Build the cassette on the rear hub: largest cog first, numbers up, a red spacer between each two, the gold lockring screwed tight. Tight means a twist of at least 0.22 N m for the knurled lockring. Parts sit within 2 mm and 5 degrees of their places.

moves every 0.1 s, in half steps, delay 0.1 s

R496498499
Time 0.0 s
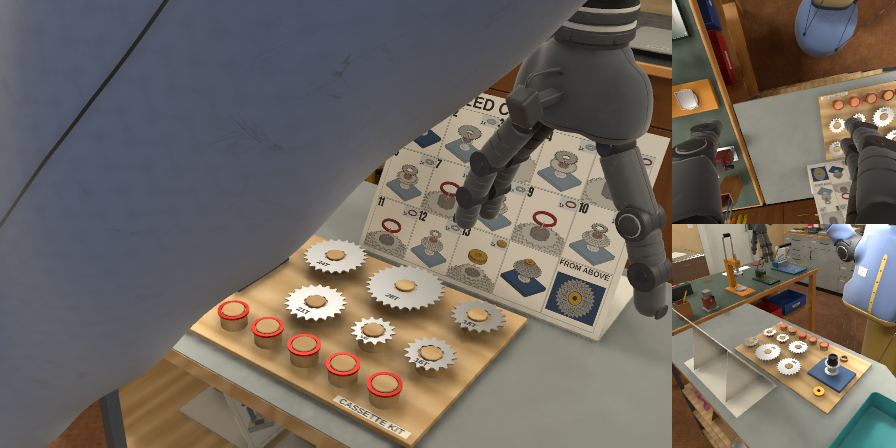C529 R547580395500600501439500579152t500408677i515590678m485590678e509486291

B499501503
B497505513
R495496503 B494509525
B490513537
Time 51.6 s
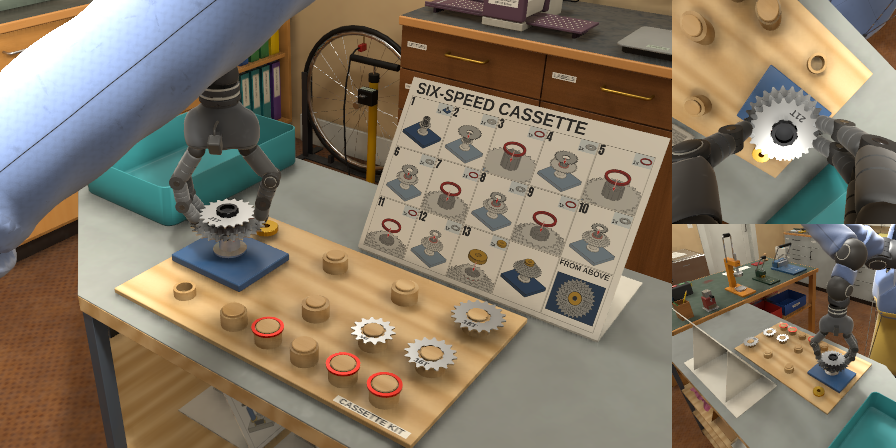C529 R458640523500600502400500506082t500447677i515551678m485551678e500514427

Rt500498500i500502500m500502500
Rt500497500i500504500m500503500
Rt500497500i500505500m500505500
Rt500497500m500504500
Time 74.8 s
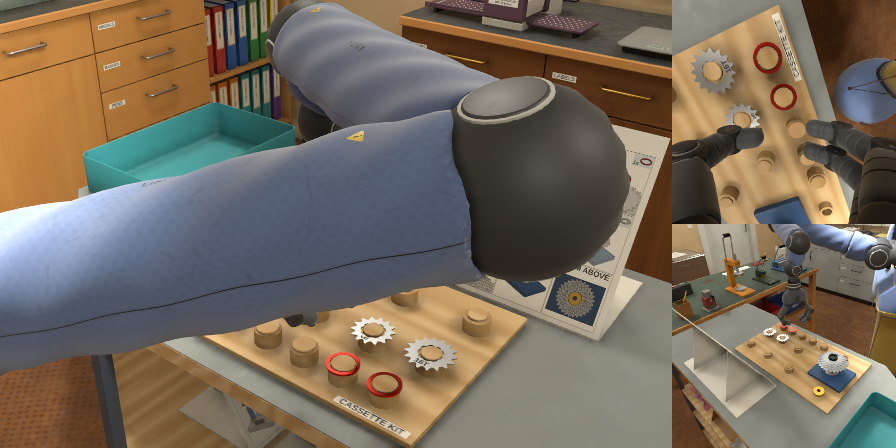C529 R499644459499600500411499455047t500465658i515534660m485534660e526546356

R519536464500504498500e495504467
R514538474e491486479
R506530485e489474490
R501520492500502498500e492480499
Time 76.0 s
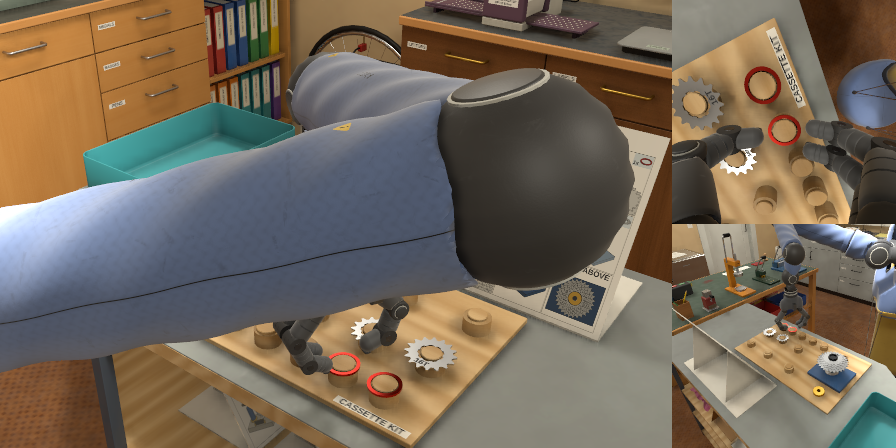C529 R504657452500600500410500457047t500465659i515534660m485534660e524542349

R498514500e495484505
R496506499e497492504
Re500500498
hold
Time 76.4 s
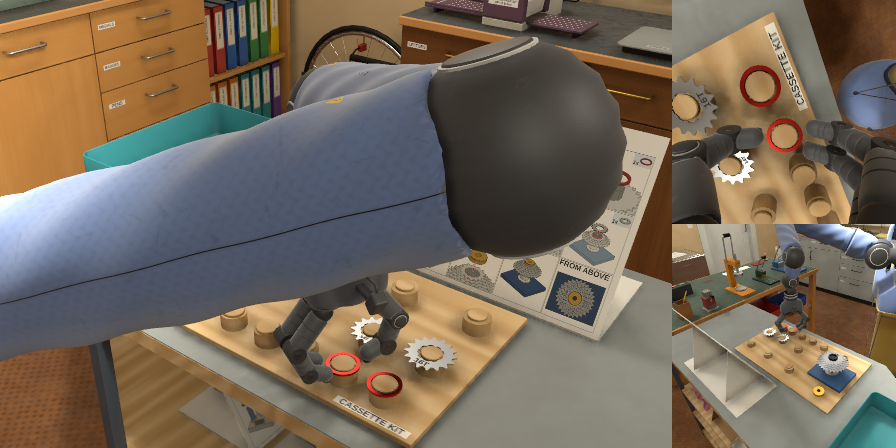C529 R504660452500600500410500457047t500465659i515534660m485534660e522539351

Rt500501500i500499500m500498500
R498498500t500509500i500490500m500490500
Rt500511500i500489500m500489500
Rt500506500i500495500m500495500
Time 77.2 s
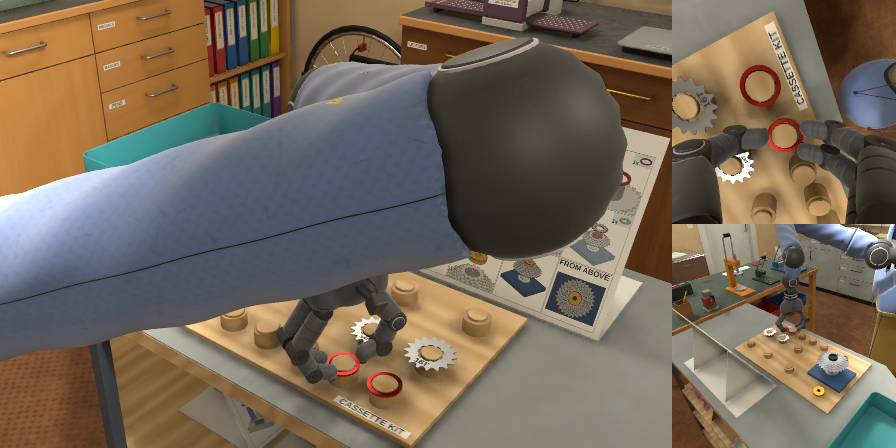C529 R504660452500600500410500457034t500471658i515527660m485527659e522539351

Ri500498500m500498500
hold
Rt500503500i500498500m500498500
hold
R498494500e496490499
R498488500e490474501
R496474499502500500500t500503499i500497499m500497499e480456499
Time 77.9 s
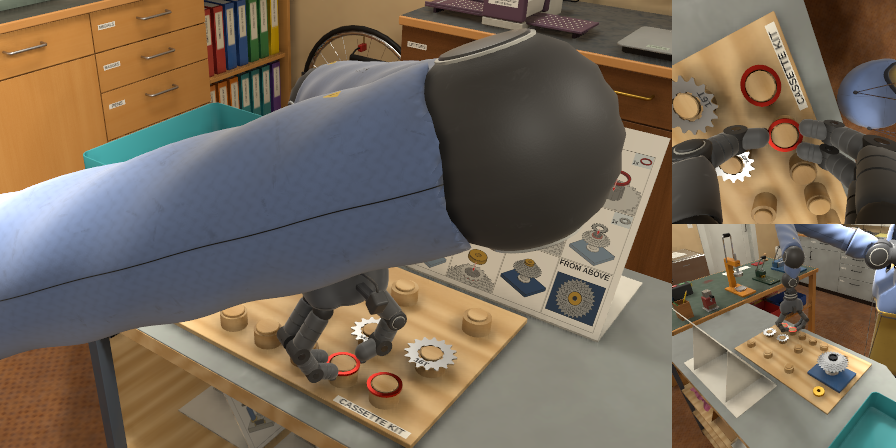C529 R504659452500600500410500457033t500471659i515526660m485526660e522538351

R494460503e478452495
R483444520e485462508
R472434543502500502500e488468527
R461438561502500502500e489464547
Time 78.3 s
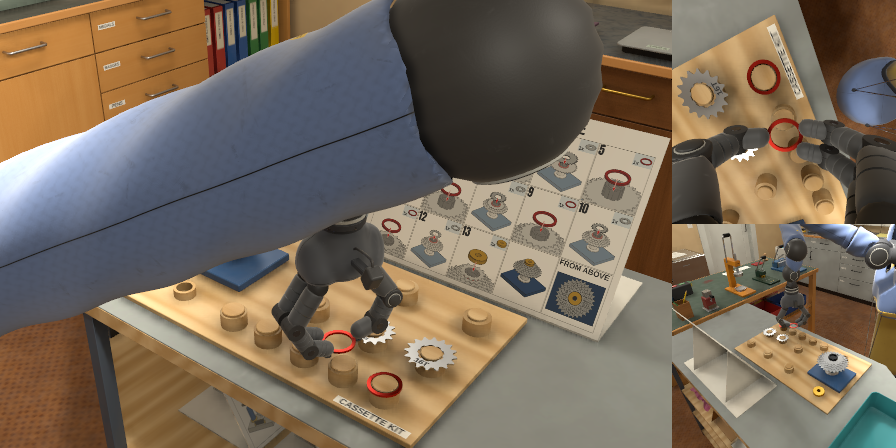C529 R502650455500600501410500457032t500471659i515526660m485526660e518528352

R451448574e489460565
R444456583502500500500e485458579
R443464587504500501500e480460582
R441470589
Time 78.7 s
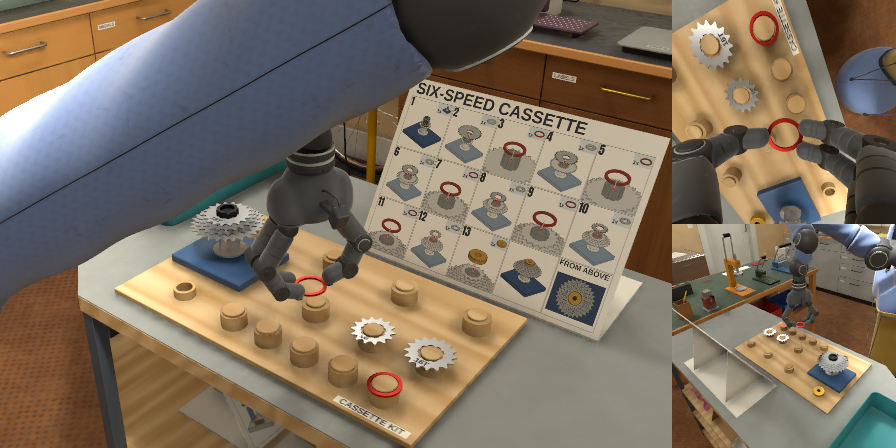C529 R491640472500600502410501457032t500471659i515526660m485526660e514517367

R441474589504500503500
R441478591
R441484589506500503500e480484584
R441488589e489500581
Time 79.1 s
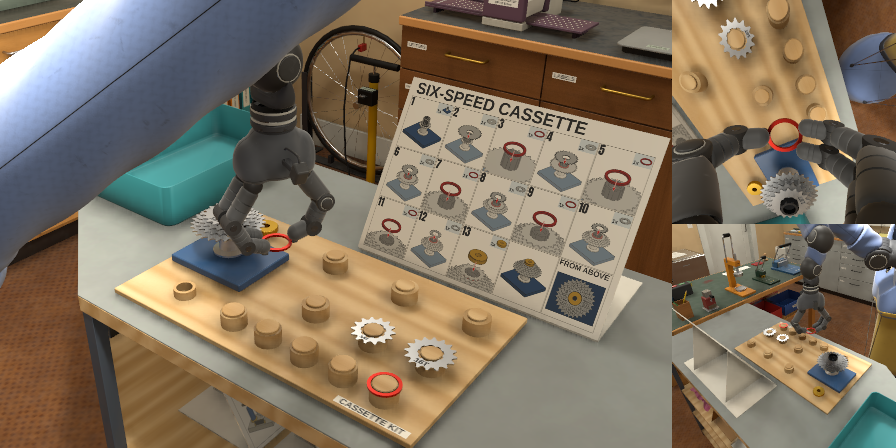C529 R479635492499600503410500457032t500471659i515526660m485526660e507507388

R441490589e482502586
R443496591504500503500
R446500585506500501500
R452504572e490516569
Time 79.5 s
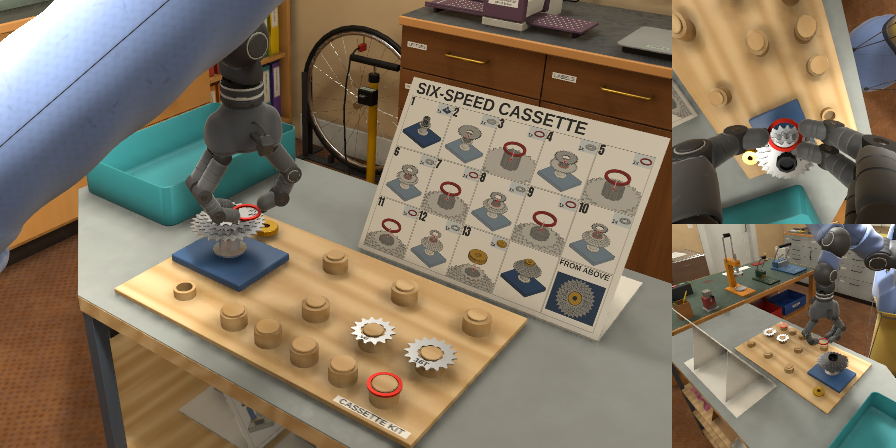C529 R466634511498600504410500457032t500471659i515526660m485526660e500504408

R462508555e504530555
R476512539504500503500e515538536
R485514522e519538521
R493510509e517530510
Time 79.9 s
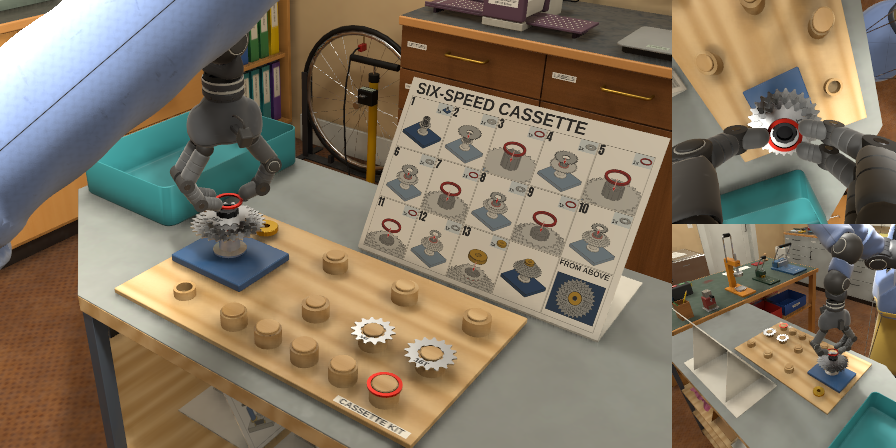C529 R459637522498600506410500457032t500471659i515526660m485526660e498508421

hold
hold
R496496497
hold
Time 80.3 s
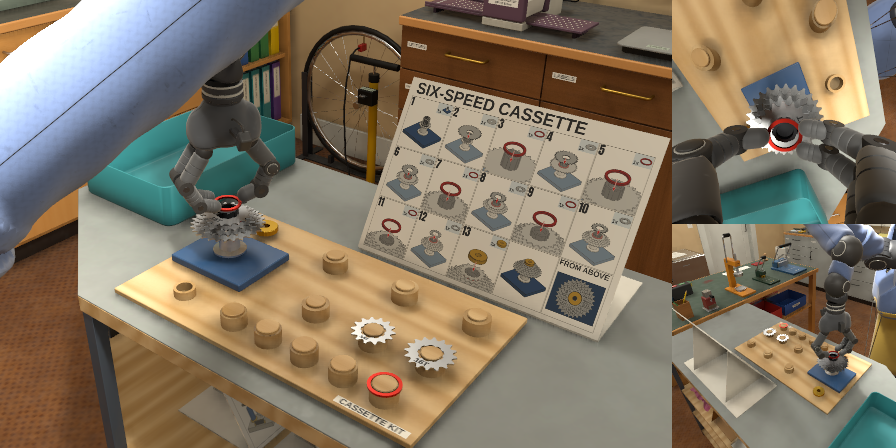C529 R459638523497600507410500457032t500471659i515526660m485526660e500511423

hold
hold
hold
R498498498
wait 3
R498502498502500500500
R498506498
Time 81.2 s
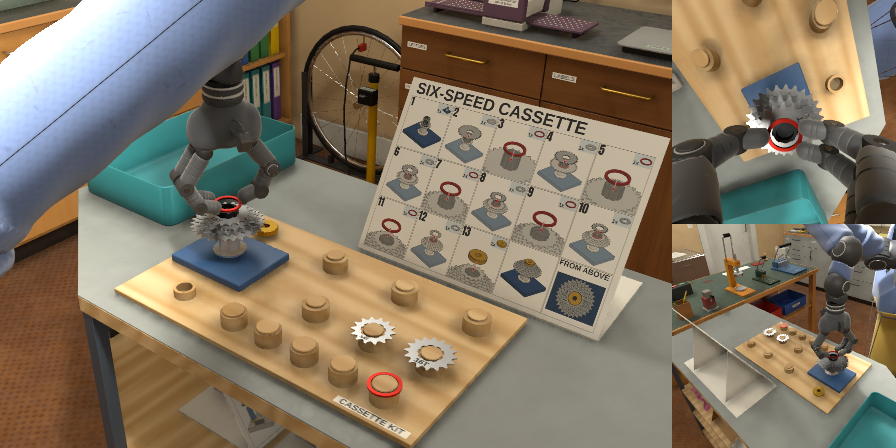C529 R459638523497600507410500457032t500471659i515526660m485526660e500511422

R498506498502500500500
R496504497
R496500499
R496498501498500500500
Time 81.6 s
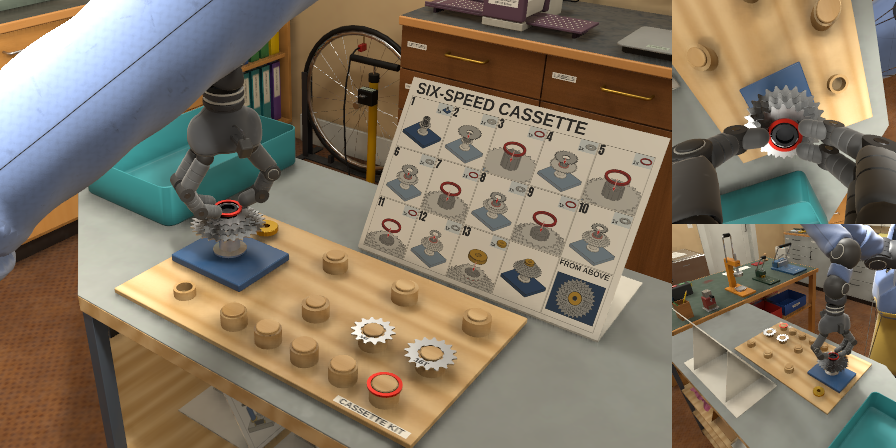C529 R459640523497600508410501457032t500471659i515526660m485526660e501512422

R496500501494500497500
R496502499492500497500
R498500500494502497500
hold
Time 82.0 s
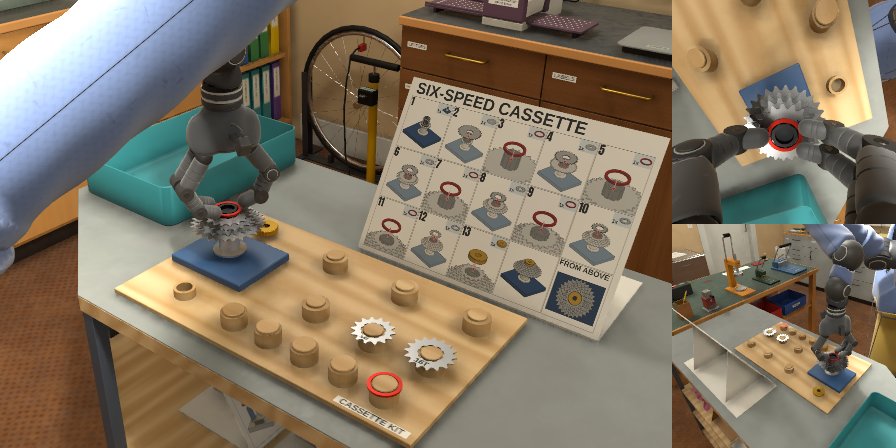C529 R459641523498600504410500457032t500471659i515526660m485526660e499511425

hold
R498500498496500499500e504512513
R498502500494498499500e508520517
R498504500e510524514
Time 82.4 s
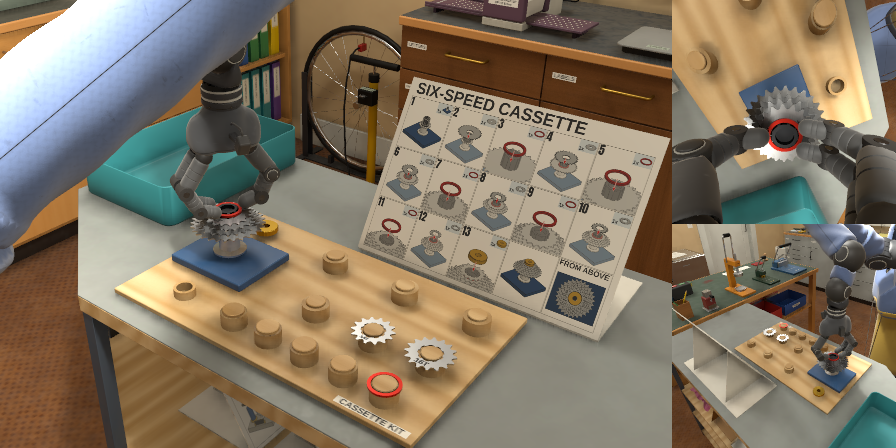C529 R459641523499600502409500458032t500471659i515526660m485526660e498511427

R498502500t500502499i500498499m500498500e513524506
Rt500501500i500499500m500499500e510518503
R498498498t500499500i500501500m500501500
Rt500497500i500502500m500502500
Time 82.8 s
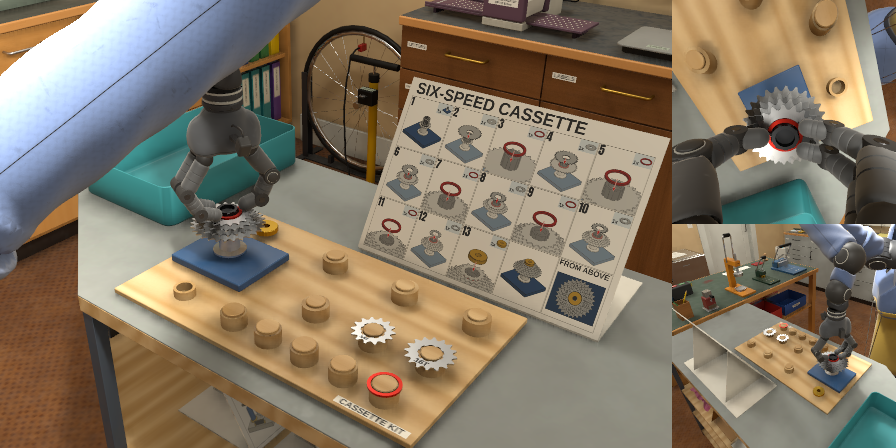C529 R459642523499600501410499457032t500472659i515526660m485526660e500515428

Rt500496500i500504500m500504500
Rt500496501i500504500m500504500
Rt500496501
Rm500502500
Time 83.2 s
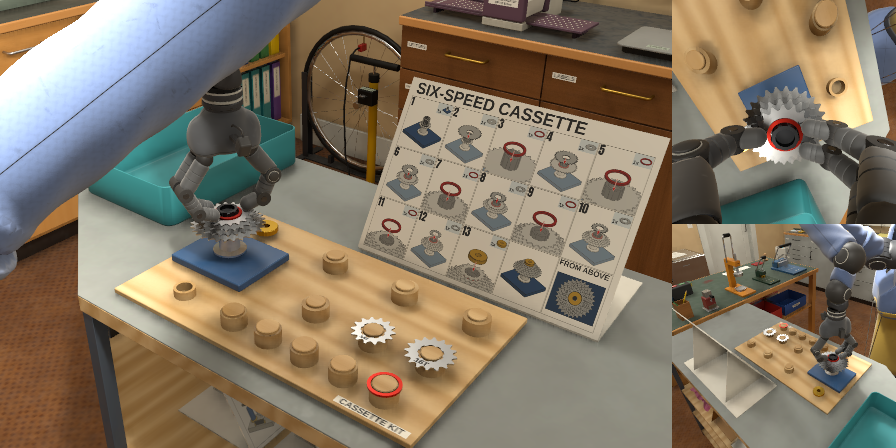C529 R459642523499600501410499457039t500468659i515530660m485530660e500515428

Rt500497500
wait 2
Rt500501500i500501500
Rt500500501i500499500m500499500
Rt500502500i500498499m500498499
Rt500503499
Rt500502499i500500499m500499500
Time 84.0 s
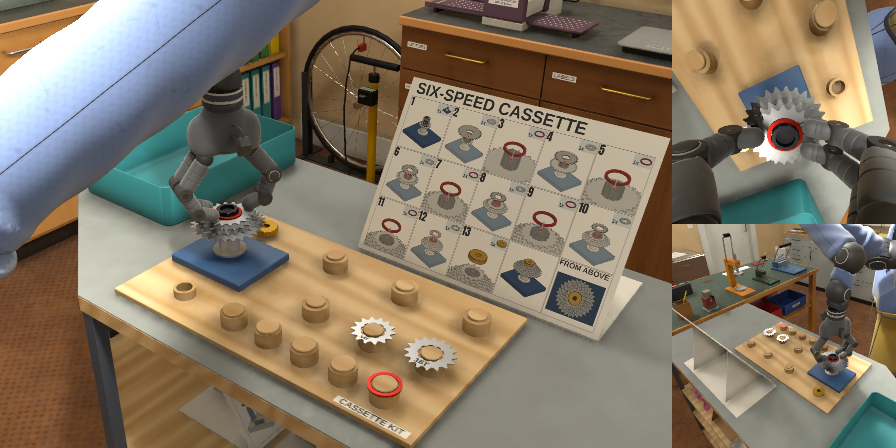C529 R459642523499600501410499457042t500466659i515530660m485530660e500515428

Rt500501500i500502501m500502501
Rt500499501
hold
R496498499
Rt500499500i500501500
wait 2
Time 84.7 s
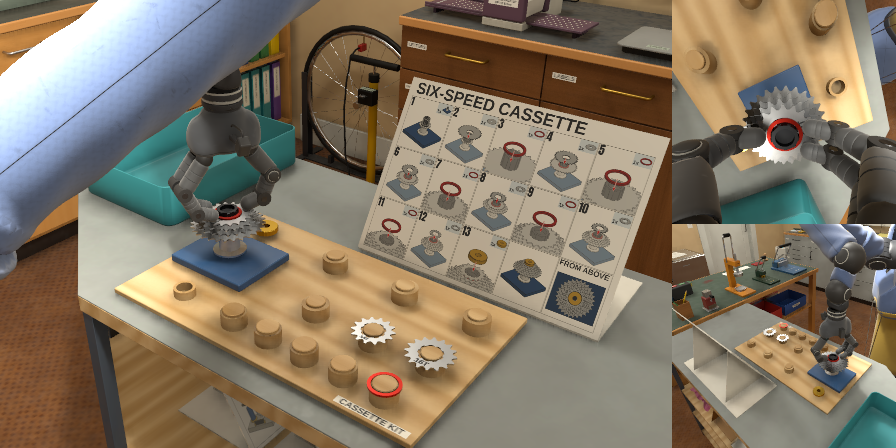C529 R459642523499600501410499457041t500467659i515531660m485531660e500515428

R501488494500496500500m500501500
R508478487500490500500t500496501i500505501m500505501
R526472473500478500500t500493508i500513514m500513514
R542472459500468500500t500486517i500510516m500510516
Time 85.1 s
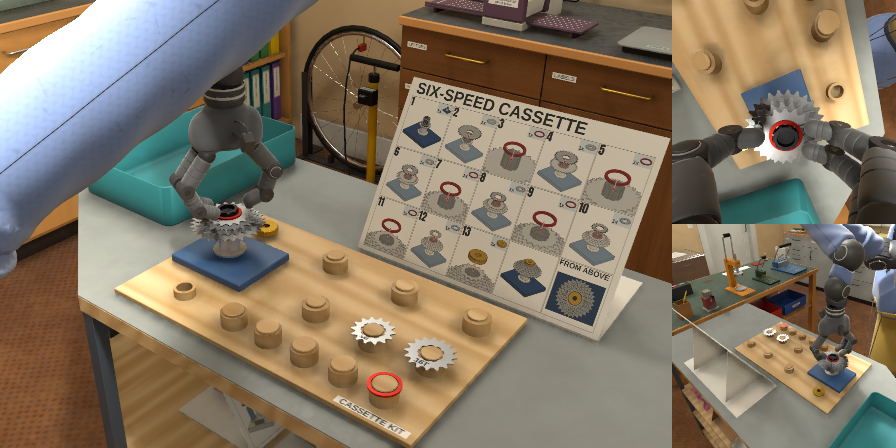C529 R460639521499600501412499452047t500465659i515534661m485534661e500514426

R558474444500464500500t500489515m500506511
R570478433500464498500i500505506m500505506
R574484430500462498500t500498503e535514420
R576490432498462498500t500499500e535520422
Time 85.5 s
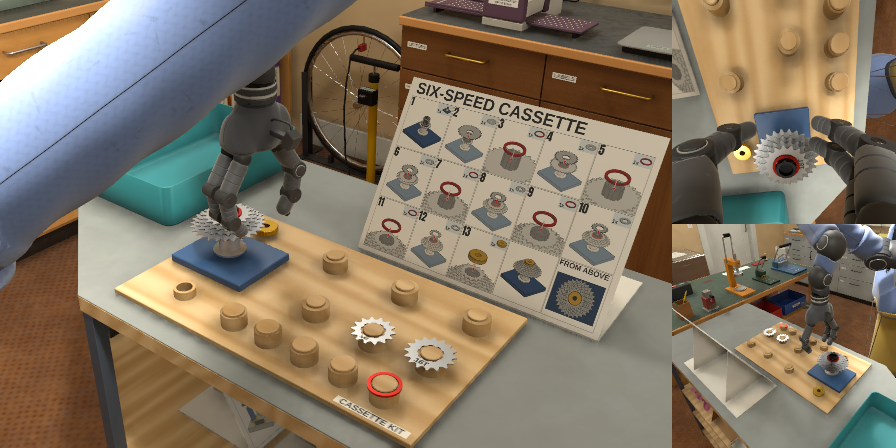C529 R474635509499600501428500430072t500452677i515546677m485546677e506513411

R574496432498462498500t500499499e533524426
R574496432498462498500
R574498430498462498500t500499500
R575502428498464498500
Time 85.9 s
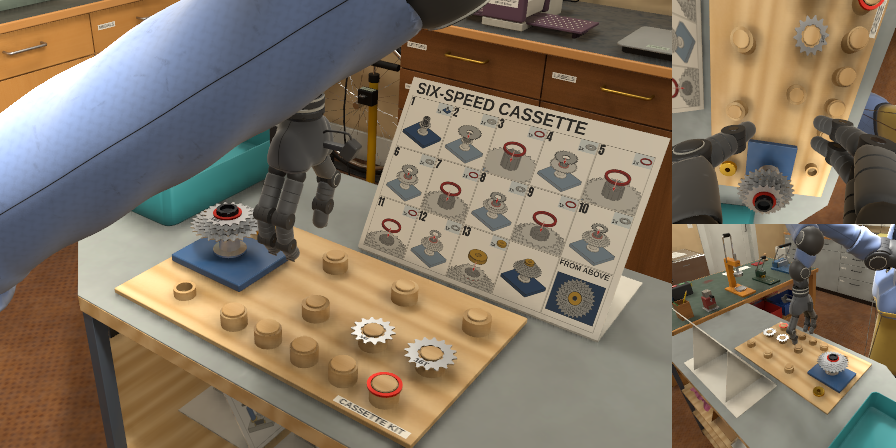C529 R491634495499600501451500413074t500451676i515548678m485548678e513518393

R575506428498464498500
R574508430498462498500
R576510430498462498500e524548429
R574514432498462498500e520546432
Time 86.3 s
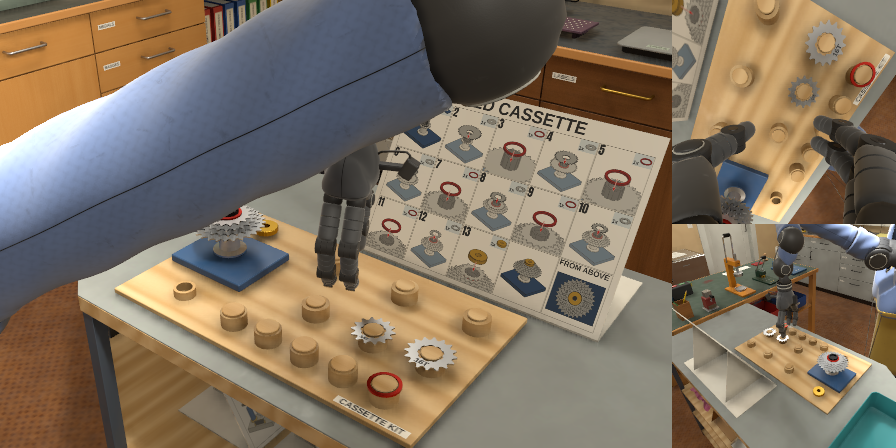C529 R508637480499600501478501403075t500450677i515548678m485548678e519525375

R572518435498464498500e500506443
R570522435498464498500e476458456
R561524440499464496500e465436473
R554530447499464496500e474456480
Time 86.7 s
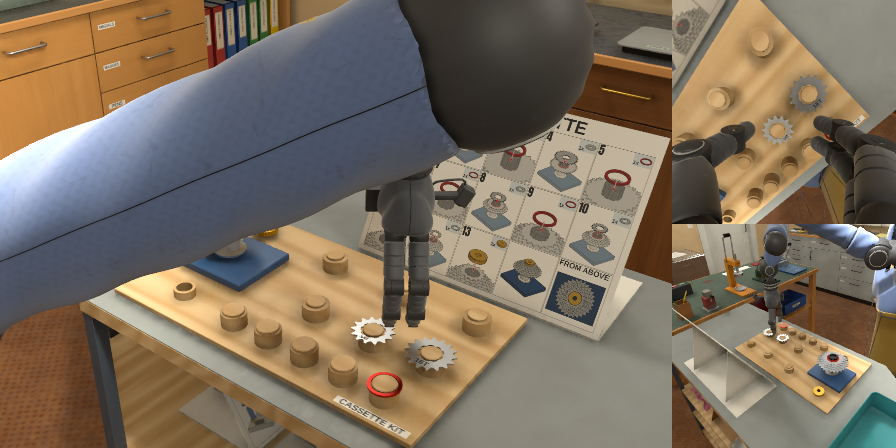C529 R524642466499600500505501400075t500450677i515548678m485548678e519527361

R542534459500464498500e492490487
R530536472500464500500
R516528484500476498500
R503518492
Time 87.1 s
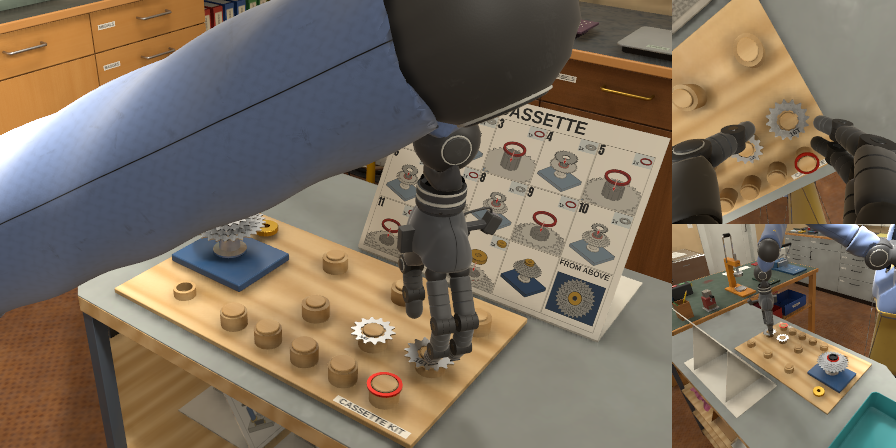C529 R532650458499600500531500405075t500450677i515548678m485548678e515522358

R496506497
hold
R498496500500500500500
hold
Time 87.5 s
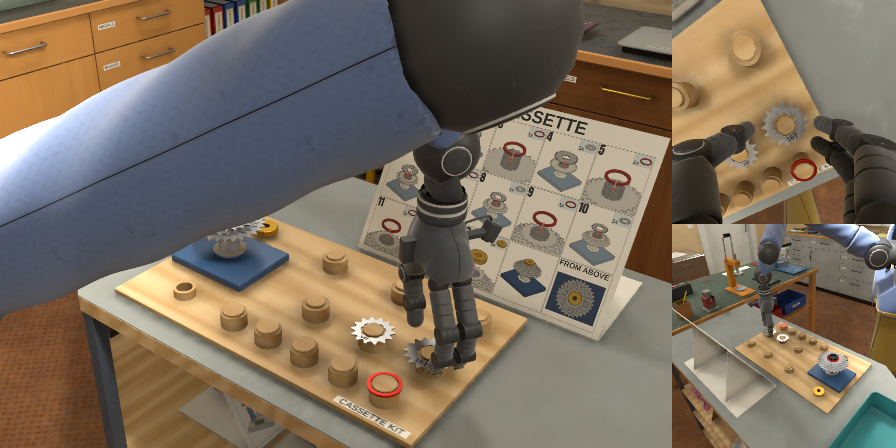C529 R532652458500600500533500405075t500450677i515548678m485548678e516523358

R498498498
R498508498
R498518498
R500524500
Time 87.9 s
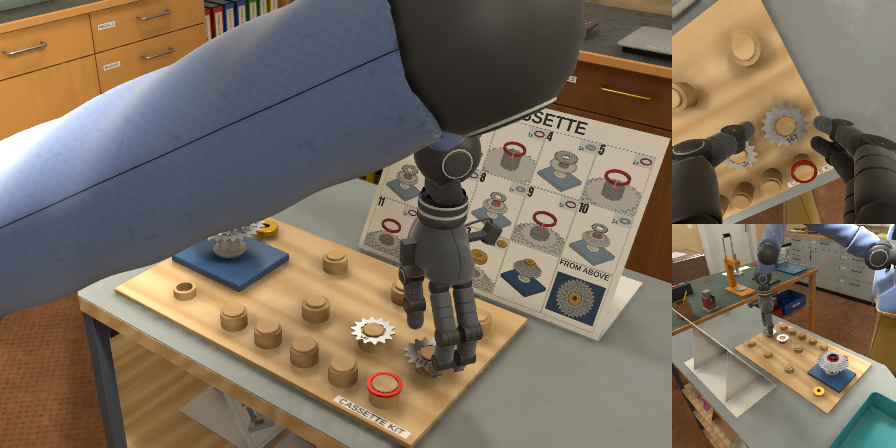C529 R532653458500600500533500406075t500450677i515548678m485548678e516523358

R498522500
R498516500
R496508497
hold
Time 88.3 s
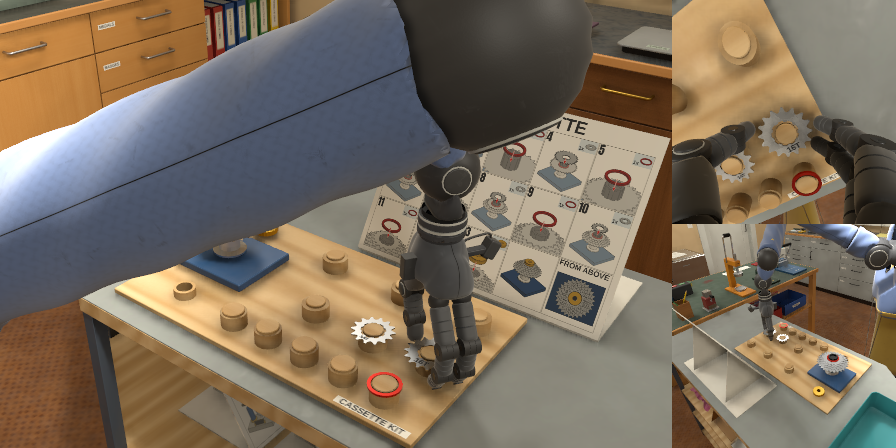C529 R533658458500600500533500406075t500450677i515548678m485548678e518526359

hold
hold
Rt500505495i500495494m500495494
hold
Rt500506493i500495493m500495493
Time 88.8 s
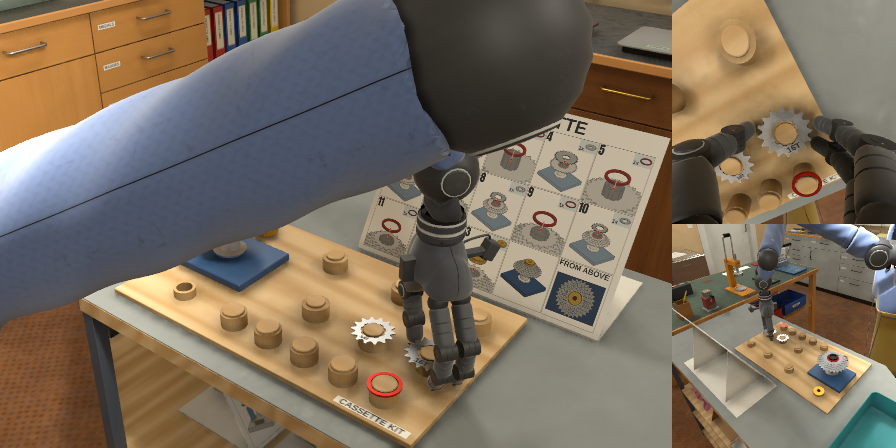C529 R533658458500600500533500406072t500452675i515546677m485546677e518526359

Rt500503498i500499500m500499500
Rt500504500i500497500m500497500
hold
Rt500503500i500496499
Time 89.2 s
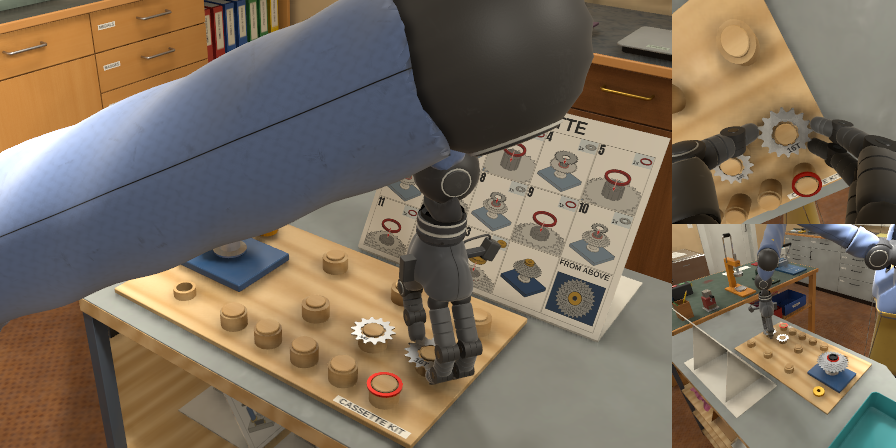C529 R533658458500600500533500406063t500457671i515542672m485542673e518526359

Rt500503499m500497499
Ri500497499
Rt500504499
Rm500498499
Rt500504499
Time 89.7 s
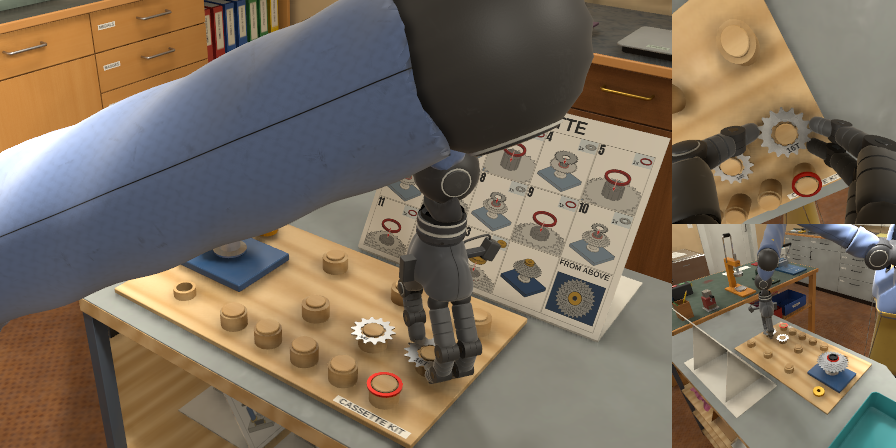C529 R533659458500600500533500406061t500457671i515541672m485541672e518526359

hold
R500496500
hold
hold
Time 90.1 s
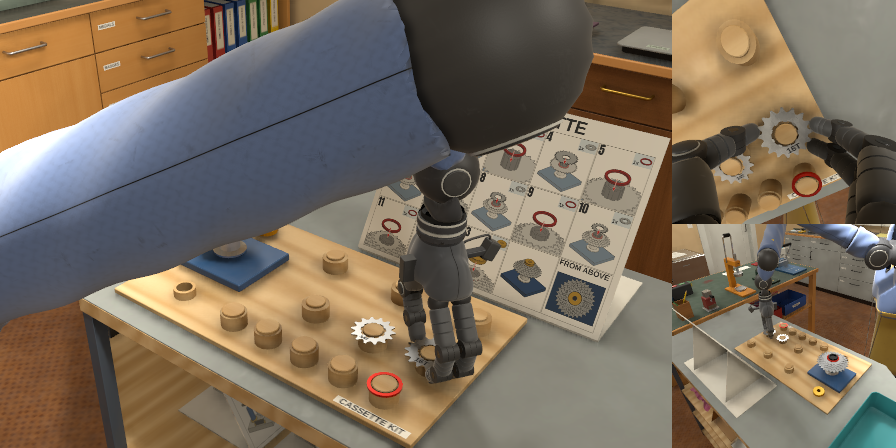C529 R533658458500600500533500406061t500458671i515541672m485541672e518526359

hold
R496490499
R496484499500498500500
R496472499
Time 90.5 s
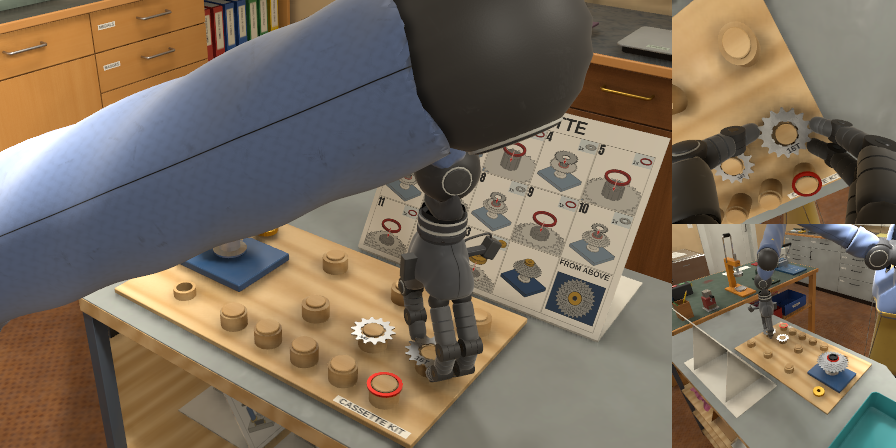C529 R533658458500600500533500406061t500458671i515541672m485541672e518526359

R492462503
R477448517498500502500
R461440533
R445444547
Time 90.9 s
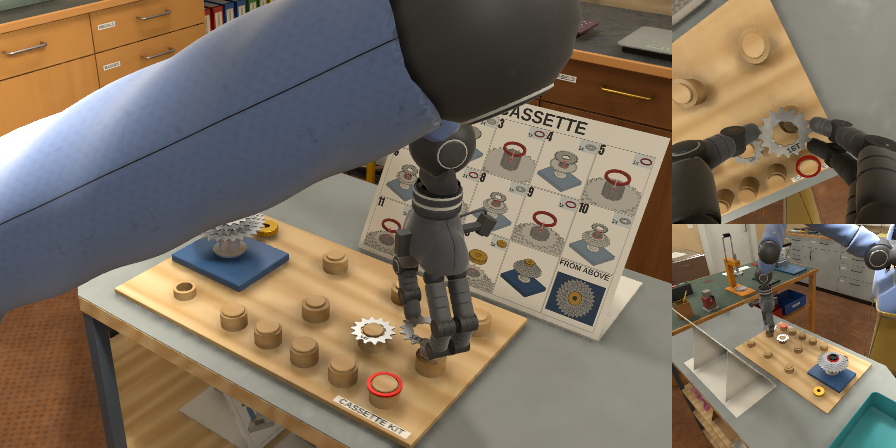C529 R530649461499600499534500406061t500458671i515541672m485541672e516522360

R433450557500500502500
R427460560499500504500
R424466564
R422472566500500502500
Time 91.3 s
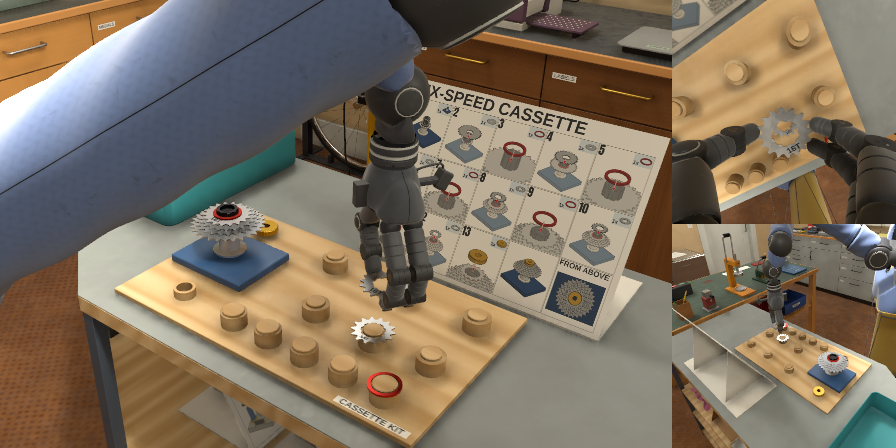C529 R516640473498600498533499406061t500458671i515541672m485541672e512514370

R420474566499500504500
R422478566
R422480566
R420484568500500502500
